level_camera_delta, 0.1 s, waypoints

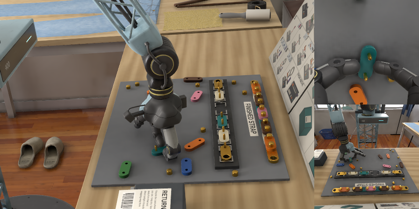R -44 737 1137, -4 100 9, -36 -10 93, 21, tips 0 -23 158, 30 124 157, 0 21 160, -30 125 157. Camera 1512, -4 47 88, 100 9 0

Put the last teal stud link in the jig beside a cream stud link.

R500500500500499500485t500502498i500496504m500495497r500496504
